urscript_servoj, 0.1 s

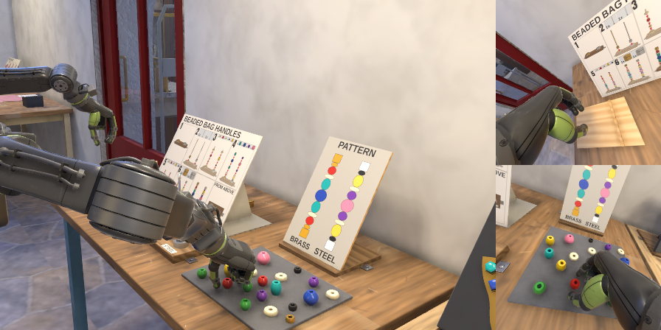R joints 85 76 -114 114 37 -37 91, 462 -323 26, 8 30 -95, 95 -30 -1, 20, tips 15 22 124, 15 71 125, 6 44 74, -10 41 66, -22 39 59. L joints 102 67 -95 108 66 -70 55, 522 330 208, 1 0 -100, -99 -17 -1, 25, tips 15 -27 125, 23 -67 125, 6 -66 126, -10 -40 66, -21 -39 60. Torso joints 378. Base. Camera -145 -1018 547, 66 70 -27, 73 -69 2
servoj([1.4869, 1.3312, -1.9942, 1.9974, 0.6425, -0.6490, 1.5962]) # right
rq_move(201) # right
set_thumb([0.015, 0.022, 0.124]) # right
set_index([0.015, 0.071, 0.125]) # right
set_middle([0.006, 0.044, 0.074]) # right
set_ring([-0.010, 0.041, 0.066]) # right
set_little([-0.022, 0.039, 0.059]) # right
servoj([1.7723, 1.1722, -1.6666, 1.8858, 1.1498, -1.2252, 0.9633]) # left
rq_move(190) # left
set_thumb([0.015, -0.027, 0.125]) # left
set_index([0.023, -0.067, 0.125]) # left
set_middle([0.006, -0.066, 0.126]) # left
set_ring([-0.010, -0.040, 0.066]) # left
set_little([-0.021, -0.039, 0.060]) # left
set_torso([0.378])
set_base([0.000, 0.000, 0.0000])

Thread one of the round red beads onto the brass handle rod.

servoj([1.4821, 1.3277, -1.9934, 1.9918, 0.6368, -0.6462, 1.6013]) # right
set_ring([-0.010, 0.041, 0.065]) # right
set_little([-0.021, 0.039, 0.059]) # right
rq_move(189) # left
set_middle([0.006, -0.067, 0.125]) # left
set_little([-0.021, -0.039, 0.059]) # left
set_base([0.000, 0.000, -0.0002])
